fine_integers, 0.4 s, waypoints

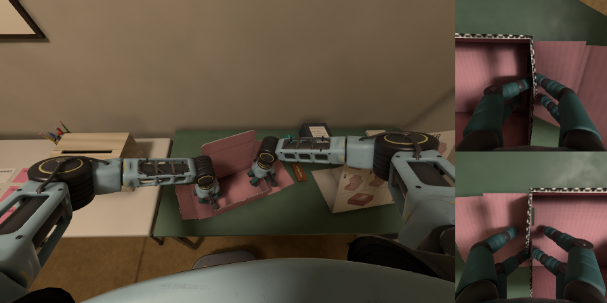R 427 -192 27, 0 0 -100, -24 97 0, 38, tips 19 -27 131, 19 27 131, -19 7 126, -19 -7 126. L 377 29 31, 0 0 -100, -24 97 0, 0, tips 20 11 133, 19 -2 125, -19 -23 131, -19 22 131. Base. Head -8 55. Camera 124 -10 702, 57 -8 -82, -14 -99 0
42696,-19164,2699,-3726,31175,-29,3752,1886,-2691,13089,1857,2681,13099,-1857,708,12646,-1857,-662,12632,37676,2887,3085,3763,-31145,-48,0,2015,1124,13342,1857,-189,12489,-1857,-2253,13110,-1857,2223,13102,0,0,0,-1370,9605

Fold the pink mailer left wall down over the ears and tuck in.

42701,-19195,2524,-3745,31226,-34,902,1886,-1140,13157,1857,1150,12715,-1857,-552,11998,-1857,577,11992,37619,2869,2776,3772,-31184,-10,0,1662,732,12709,1857,1043,11756,-1857,-2343,13181,-1857,2266,13131,-2,1,-1,-1359,9604
